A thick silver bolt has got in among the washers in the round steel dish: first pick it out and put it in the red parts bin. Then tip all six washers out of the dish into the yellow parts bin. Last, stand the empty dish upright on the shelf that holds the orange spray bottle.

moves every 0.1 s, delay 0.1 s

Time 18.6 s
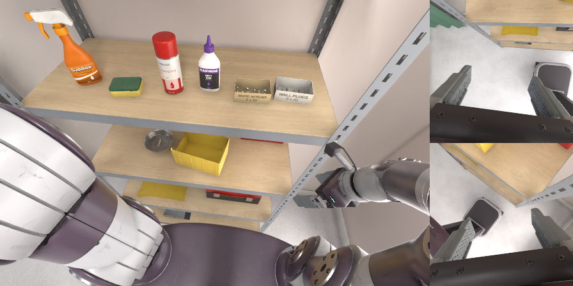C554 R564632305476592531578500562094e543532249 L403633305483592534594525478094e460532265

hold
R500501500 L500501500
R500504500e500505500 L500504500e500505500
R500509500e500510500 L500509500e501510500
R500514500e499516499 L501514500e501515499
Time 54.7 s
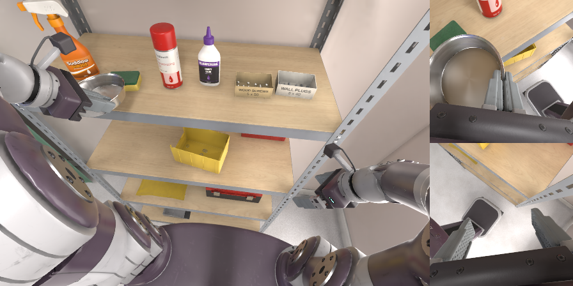C554 R564633305476592531578499562094e543533250 L435582343531579553562526426006e459531261

L504494553504501506500
L505496553
L506497552503500502500
L505499552
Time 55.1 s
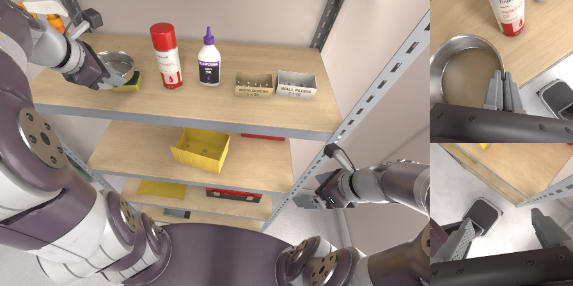C554 R564633305476592531578499562094e543533249 L436581362526580555559532426006e453531270

L505501552
L504503551
L503506551502499500500
L503509550502498500500
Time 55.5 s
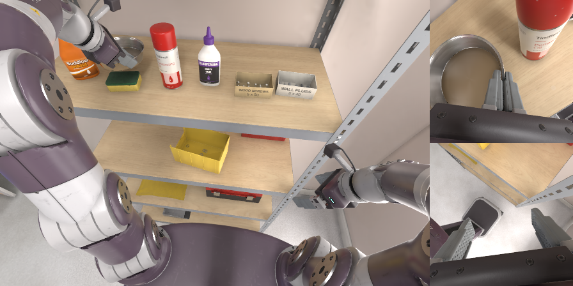C554 R564633305476592531578499562094e543533249 L438582384525580555559533426006e447533287

L503512548502497500500
L502514544502497500500
L502514539502497499500
L502512529
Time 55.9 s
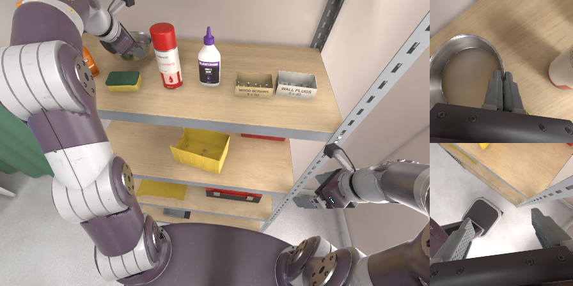C554 R564633305476592531578500562094e543533249 L439588404524579556561533428006e443541305

L501508520
L501503510
hold
hold
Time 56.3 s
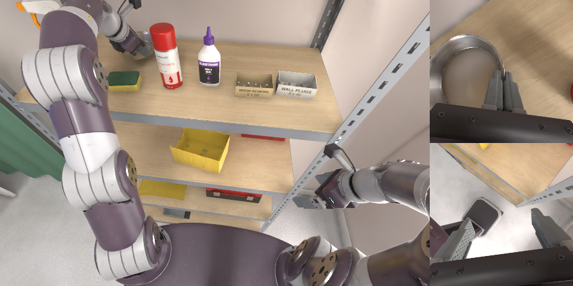C554 R564633304476592531578500562094e543533249 L439593414524579557563532429006e442546313

hold
hold
L501500500501499501500
L501502501
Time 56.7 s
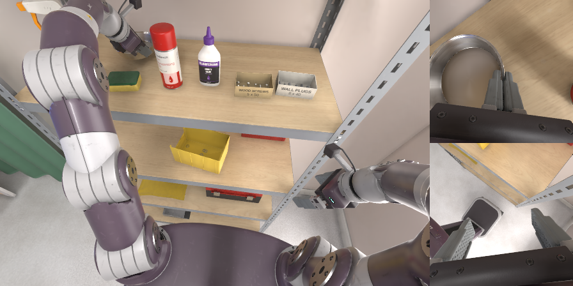C554 R564633305476592531578500562094e543533249 L439593414524579557563533429006e442546313

L501503500502500502500
L501503500
L501502499
L500502499
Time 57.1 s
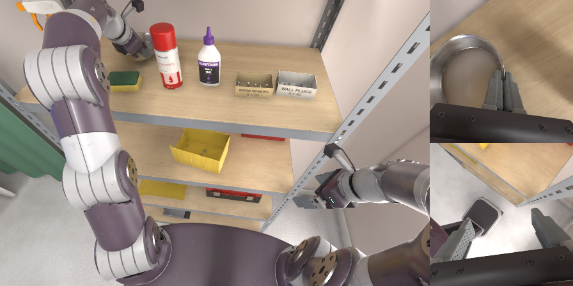C554 R564633305476592531578500562094e543533249 L440595415522578558563535430006e443546313

L500503499
L500503499
L500503498
L500503498
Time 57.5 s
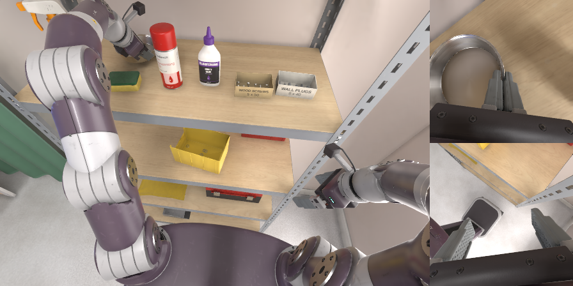C554 R564633305476592531578500562094e543533249 L440597415522578558563535430006e443547314

L500503498
L500498498
hold
hold
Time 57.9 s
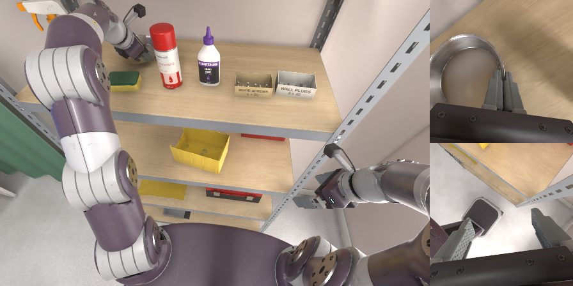C554 R564633305476592531578500562094e543533249 L440598415522578559562536430006e443547314

hold
hold
hold
L501499498500500500524
hold
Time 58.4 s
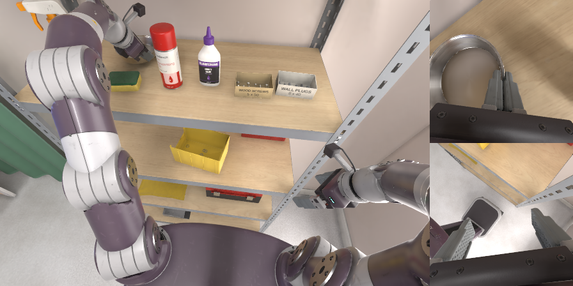C554 R564633305476592531578500562094e543533249 L440597415522578558563535430007e443547314

L500499498
hold
L500498499
L502492498
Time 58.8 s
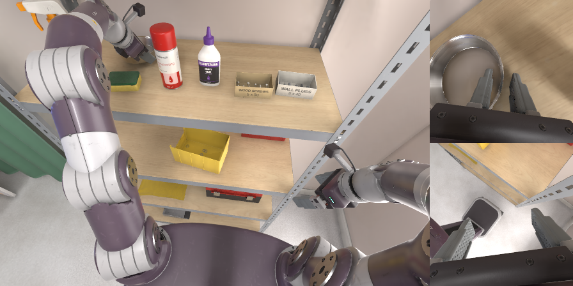C554 R564633305476592531578500562094e543533249 L440597415522578558563534430030e443547314

L503485496
L504478491
L503475486
L501478475499501499500
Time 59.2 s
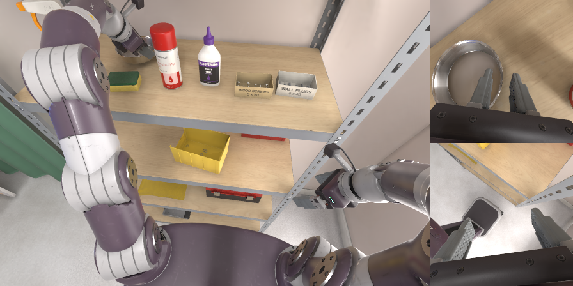C554 R564633305476592531578500562094e543533249 L441591413522578558563535430030e443546312

L499482464498501498500
L497488454497501497500
L495492447497501497500
L494495444497501497500
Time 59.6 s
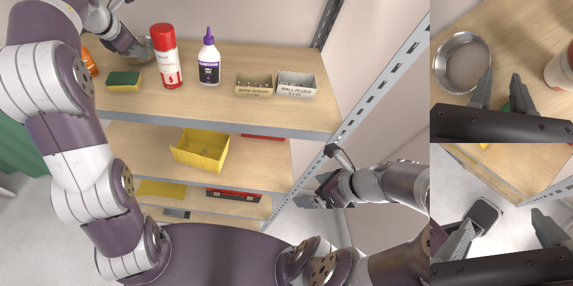C554 R564633305476592531578500562094e543533249 L440585398525579557563531429030e444539301

L495496443497501497500
L495497444497501497500
L495498444497501497503
L496499445498501496500
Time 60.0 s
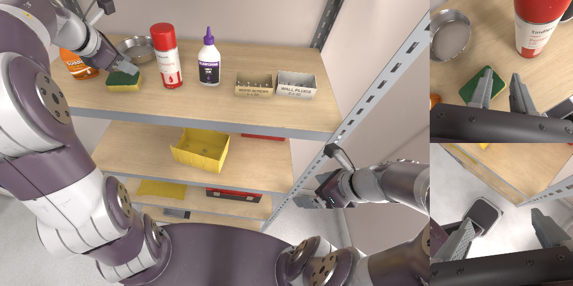C554 R564633305476592531578500562094e543533250 L437583375529579555564527428031e448532283

L497499444498501496523
L497500444498500497500
L497501445498500497525
L498501446498500496500
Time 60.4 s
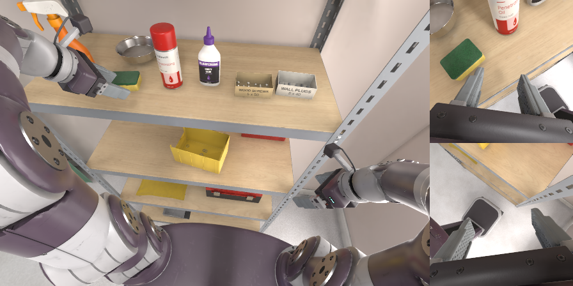C554 R564633305476592531578500562094e543533250 L436582352533577554565523428070e455531267

L499501449499501497512
L500502457499501498500
L500502468499500498500
L500501483
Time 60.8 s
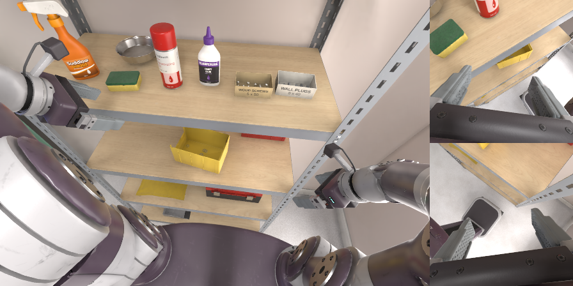C554 R564633305476592531578500562094e543533250 L435583333537575554566520428094e465532258

hold
hold
L499500500
hold
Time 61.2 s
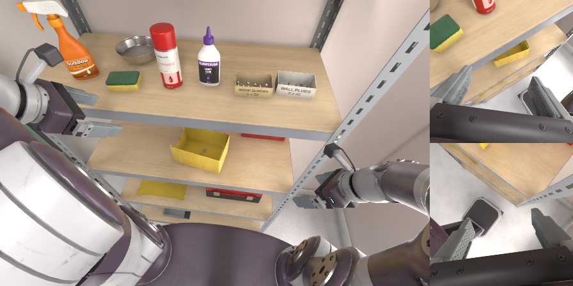C554 R564633305476592531578500562094e543533250 L435583330537576554566519427094e468533257

L500500500
hold
hold
hold
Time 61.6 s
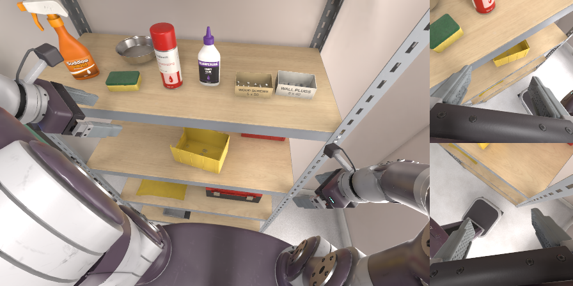C554 R564633305476592531578500562094e543533250 L435583330537576554566519427094e467533257

hold
hold
hold
hold
